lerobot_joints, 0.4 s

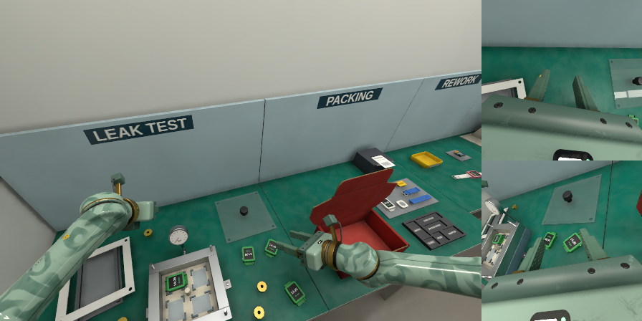R joints 0 67 -48 113 -46 -15 -60, 384 -264 103, 74 46 -49, 38 -89 -26, 63. L joints 40 23 -47 94 44 -81 -124, 577 122 169, 62 -16 -77, -25 -97 0, 43. Torso joints 430. Base. Camera 119 -27 678, 74 -25 -63, -32 -95 0
{"right_j1.pos": 0.0, "right_j2.pos": 66.9, "right_j3.pos": -47.5, "right_j4.pos": 113.4, "right_j5.pos": -45.6, "right_j6.pos": -15.0, "right_j7.pos": -60.2, "right_grip.pos": 57, "left_j1.pos": 39.8, "left_j2.pos": 23.3, "left_j3.pos": -46.7, "left_j4.pos": 93.7, "left_j5.pos": 44.4, "left_j6.pos": -81.0, "left_j7.pos": -124.3, "left_grip.pos": 39, "t1.pos": 430.1, "forward.pos": 0.0, "left.pos": 0.0, "turn_left.pos": 0.0}

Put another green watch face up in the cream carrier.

{"right_j1.pos": 9.5, "right_j2.pos": 63.1, "right_j3.pos": -57.9, "right_j4.pos": 115.7, "right_j5.pos": -15.8, "right_j6.pos": -38.1, "right_j7.pos": -66.5, "right_grip.pos": 57, "left_j1.pos": 39.8, "left_j2.pos": 23.3, "left_j3.pos": -46.7, "left_j4.pos": 93.7, "left_j5.pos": 44.5, "left_j6.pos": -81.0, "left_j7.pos": -124.3, "left_grip.pos": 39, "t1.pos": 430.2, "forward.pos": 0.0, "left.pos": 0.0, "turn_left.pos": 0.0}
